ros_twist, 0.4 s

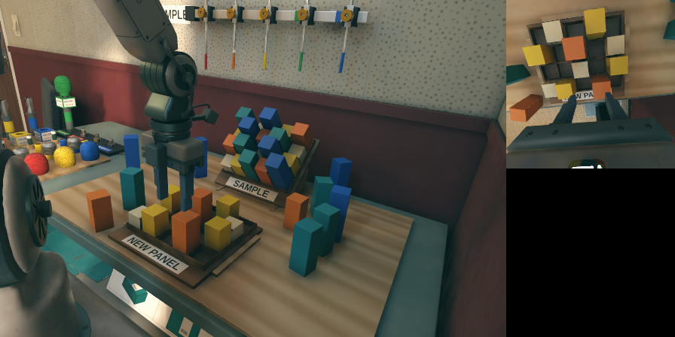R 365 71 128, 1 0 -100, -4 -100 0, 54. Base. Camera 10 -317 408, 79 49 -38, 55 -83 7

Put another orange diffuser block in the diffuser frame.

twist: {linear: {x: -0.044, y: 0.217, z: 0.009}, angular: {x: 0.00, y: 0.01, z: -0.29}}
gripper: {position: 0.054}
cmd_vel: {linear: {x: 0.000, y: 0.000}, angular: {z: 0.000}}
